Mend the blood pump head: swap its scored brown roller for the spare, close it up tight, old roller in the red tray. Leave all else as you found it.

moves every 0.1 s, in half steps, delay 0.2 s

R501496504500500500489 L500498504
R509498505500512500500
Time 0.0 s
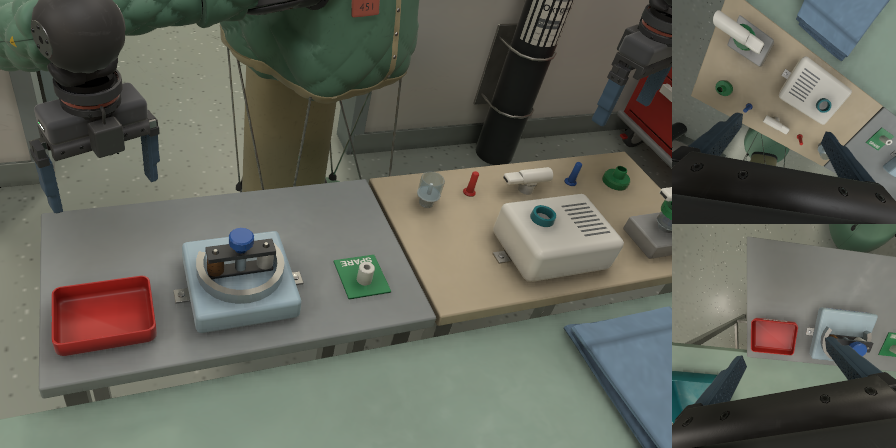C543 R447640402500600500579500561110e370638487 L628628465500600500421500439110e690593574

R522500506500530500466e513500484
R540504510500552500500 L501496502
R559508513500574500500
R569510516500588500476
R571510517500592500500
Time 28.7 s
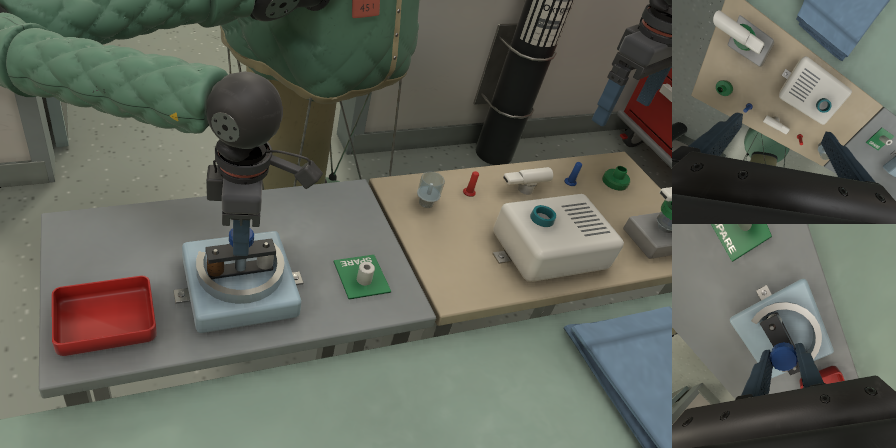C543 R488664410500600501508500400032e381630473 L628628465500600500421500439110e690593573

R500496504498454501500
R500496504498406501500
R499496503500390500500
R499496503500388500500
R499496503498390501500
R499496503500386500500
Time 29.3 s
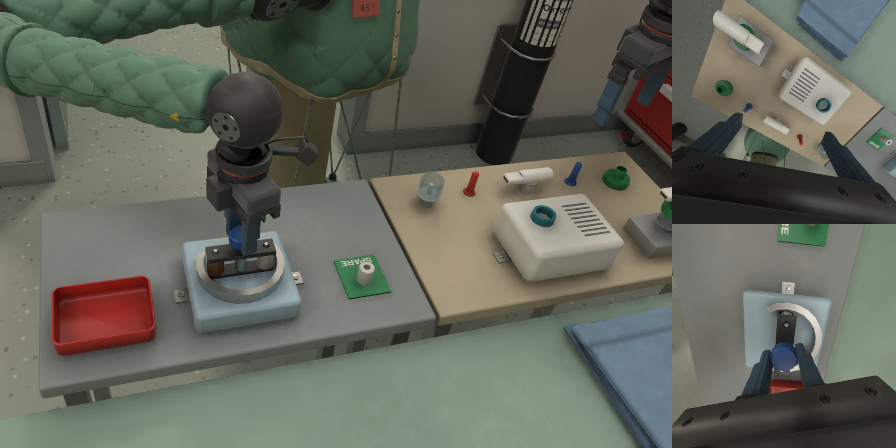C543 R488663410500600500574500433032e381629473 L628628465500600500421500439110e690593573

R499498503500390500500
R499498503500386500500
R499498503500386500500
R500498504499390498500
R500498504500390500500
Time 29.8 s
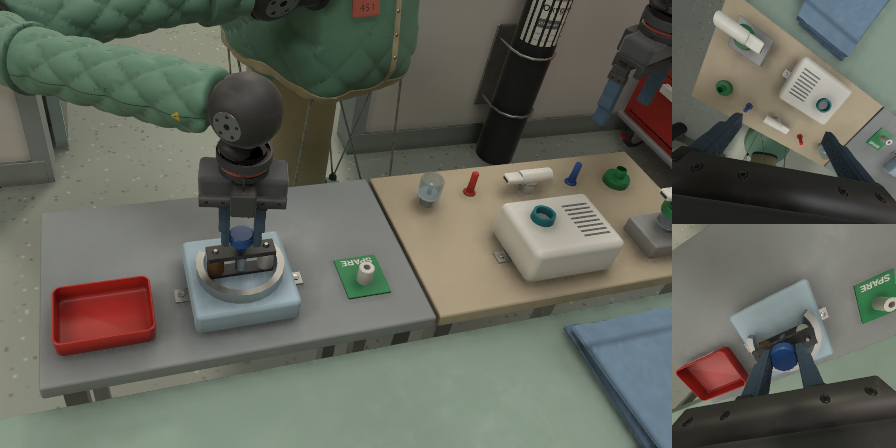C543 R488663410500600500595500531032e381629473 L628628465500600500421500439110e690593573

R500498504500386500500
R500498504500386500500
R500498504500388500500
R500498504500390500500e506490493
R500498504500386500500
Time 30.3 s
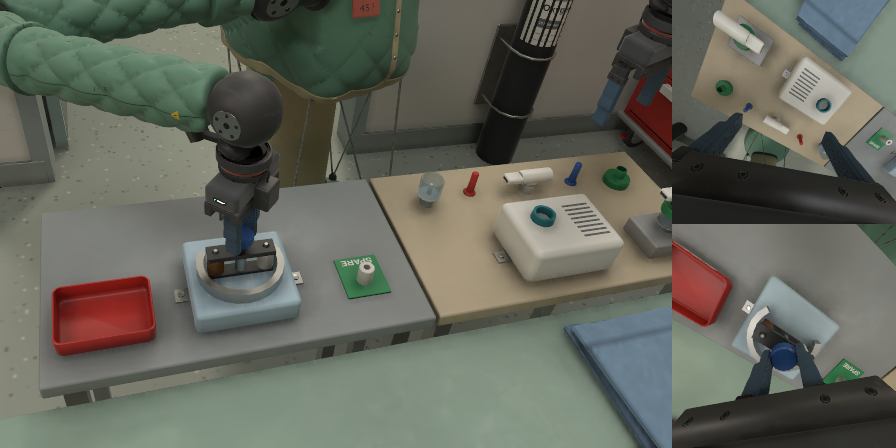C543 R488663410500600500522500598032e381629473 L628628465500600500421500439110e690593573

R500498504500386500500
R500498504500390500500
R500498504500386500500
R500498504500386500500
R500498504500388500500
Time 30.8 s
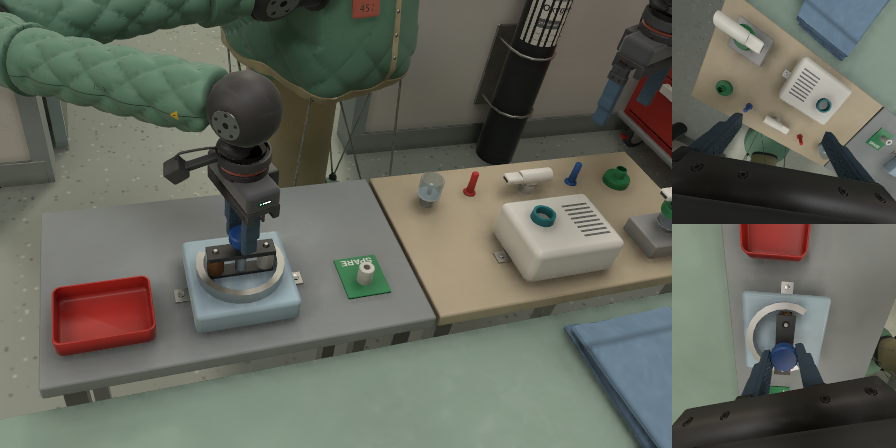C543 R488663410500600500426500568032e381630473 L628628465500600500421500439110e690593573

R500498504500388500500
R500498504500388500500
R501498502500392500500
R501496502500422500500e505486491
R500492504500450500500
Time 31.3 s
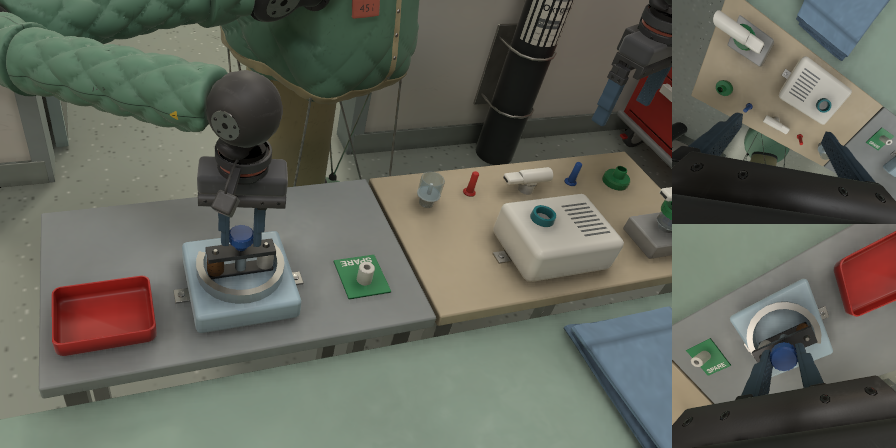C543 R488663410500600500404500471032e381629473 L628628465500600500421500439110e690593573

R500490504500462500500
R501488502498468501500
R499490503498482501500
R500494504
hold
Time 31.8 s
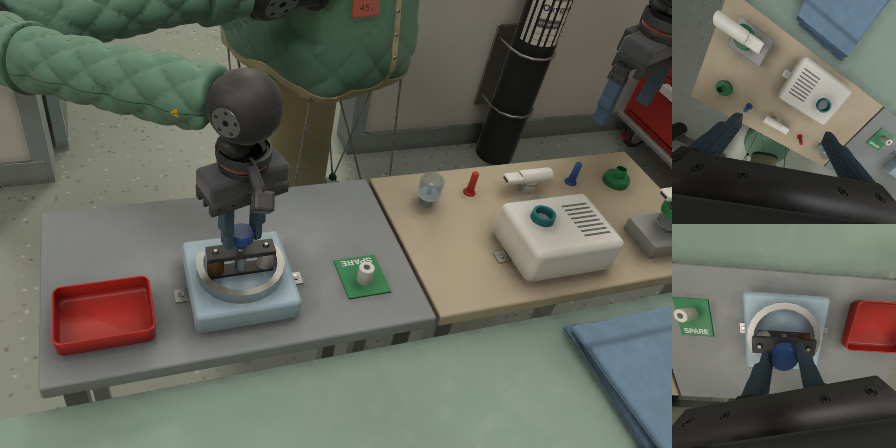C543 R488662409500600500419500441032e381629473 L628628465500600500421500439110e690593573

hold
R501482502
R503464507500502500500
R512456532500514500500
R525458557500528500500
R535474579500540500500
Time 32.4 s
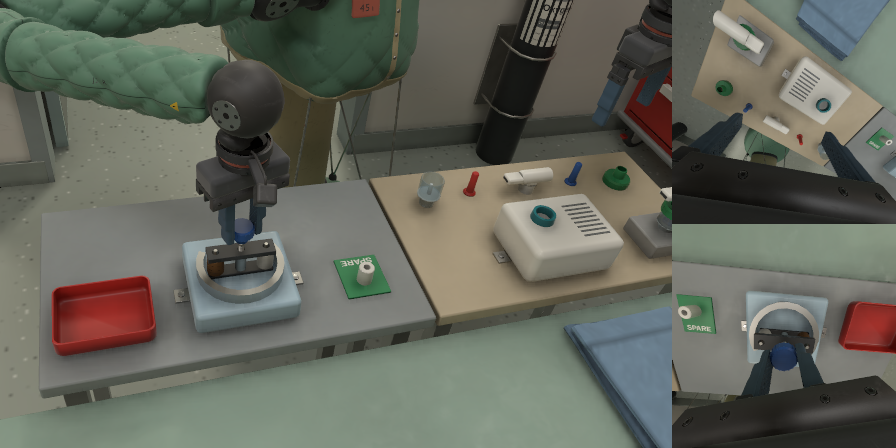C543 R489659410500600500419500441032e381628473 L628628464500600500421500439110e690593573

R542494595500552500500
R543508599502556499500
R543516597502556499500
R538540586502556499500
R530566572502558499500e508498493
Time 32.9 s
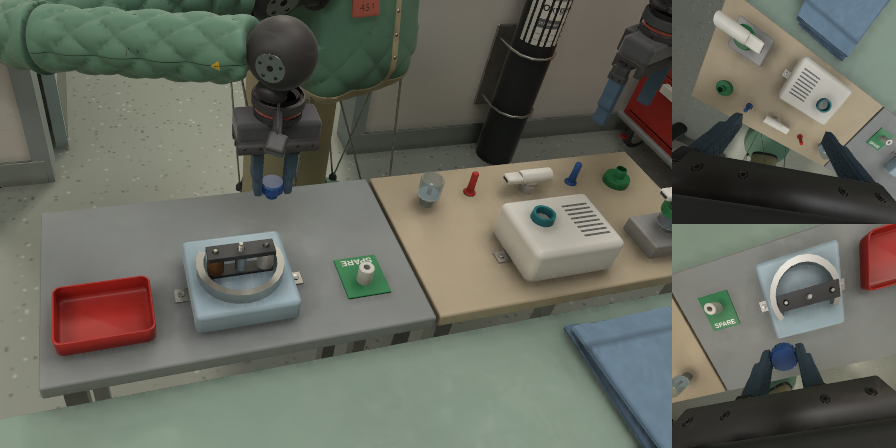C543 R499655433500600499402500482032e382624473 L628628465500600500421500439110e690593573

R520588546502554499500e503516492
R509596522500548500500e502520495
R502592510500532500500e502510499
R500568506e501504497
R501538502
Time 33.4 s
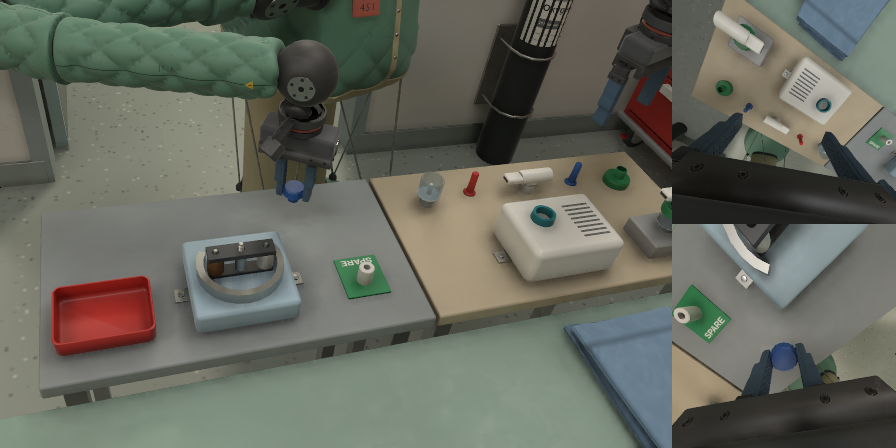C543 R505676446499600500404499529032e382629472 L628628465500600500421500439110e690593573

R501518502
R501506502
R499504503500500500520
hold
R499498503
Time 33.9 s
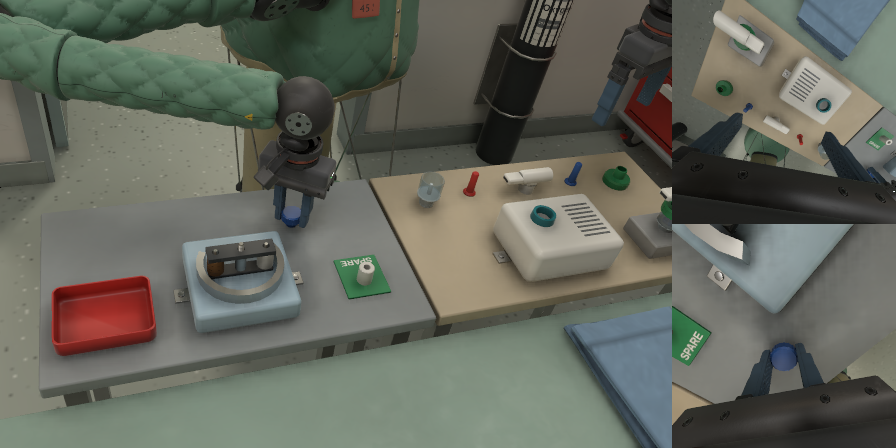C543 R505685446500600500405500531032e382630472 L628628465500600500421500439110e690593573

hold
hold
hold
hold
R501482502
R501460502500502500497
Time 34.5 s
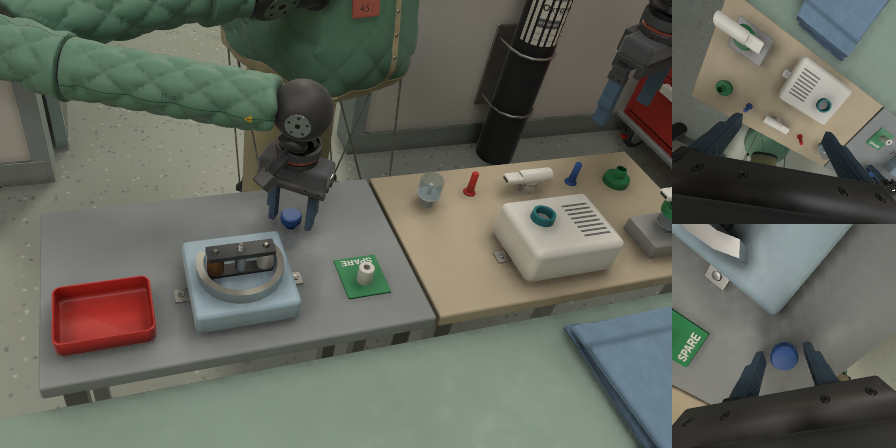C543 R505685446500600500405500531052e382630472 L628628465500600500421500439110e690593573

R501430502500512500500
R498406501500524500500
R494396490500538500500
R485402474500550500497
R474424444500556500500
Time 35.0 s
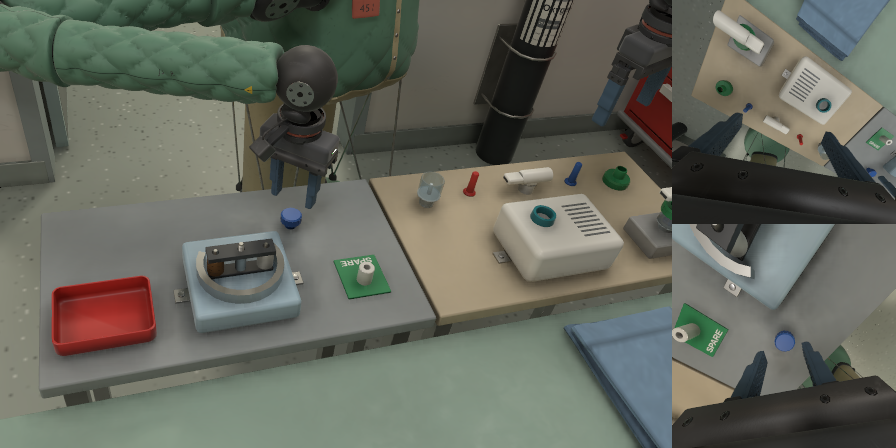C543 R505667444500600500411500547049e382626472 L628628465500600500421500439110e690593573

R462454420500556500500
R456478404500556500500
R454494404499554503496
R454500406499554503500
R460504415498550501500
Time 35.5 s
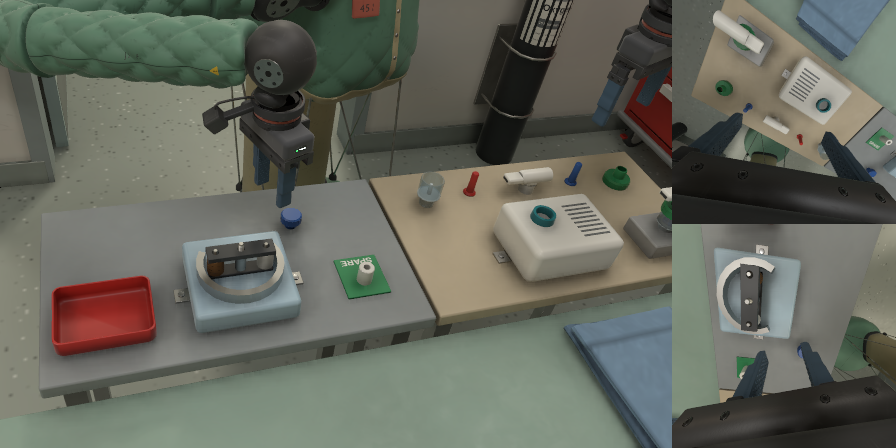C543 R495656423500600501447500585042e382627473 L628628464500600500421500439110e690594573

R474514444498532501500
R489524477498512501500
R496518495
hold
hold
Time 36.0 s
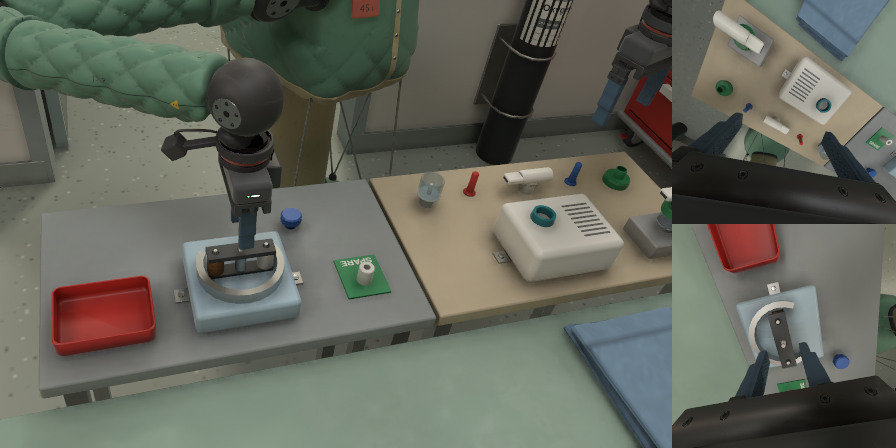C543 R488660410500600500469500595042e381628473 L628628465500600500421500439110e690594573

hold
R501506502
R501518502
R499530503
R500534504
R500524504
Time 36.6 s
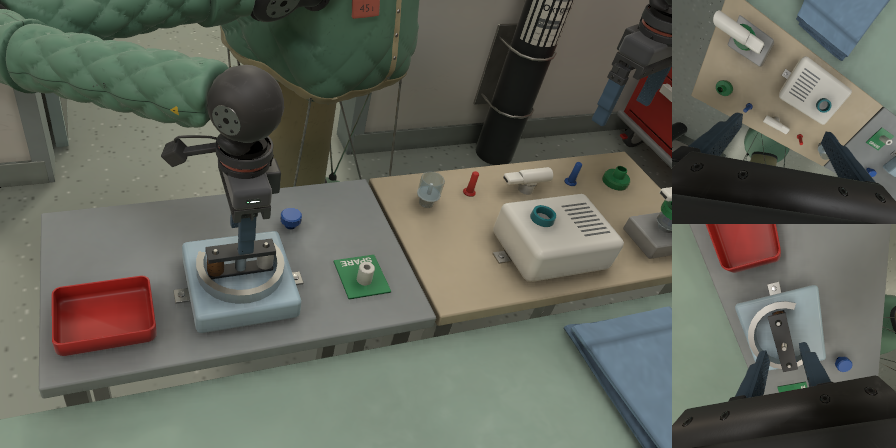C543 R489662410500600500469500595042e381629473 L628628465500600500421500439110e690594573

R501510504500500500460
R501500502500500500460
R499498503500500500460
R499498503500500500468
hold
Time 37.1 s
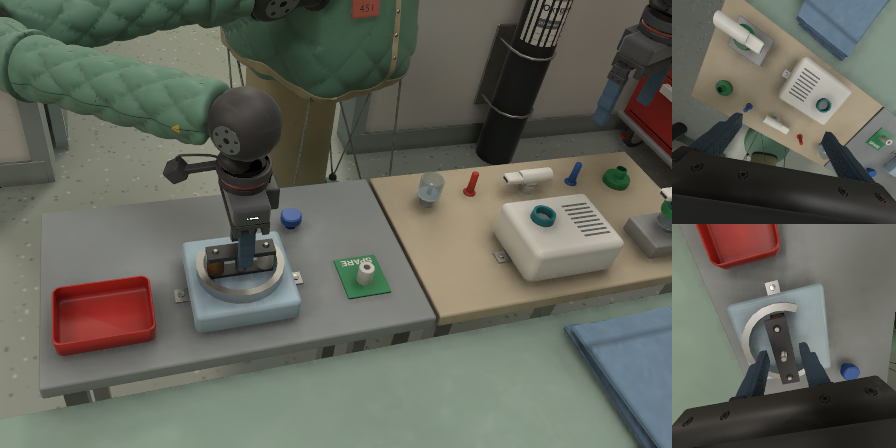C543 R489668410500600500469500595032e381631474 L628628465500600500421500439110e690593573

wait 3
R500484504
R500466504
R497442514
R492428529
R481448561
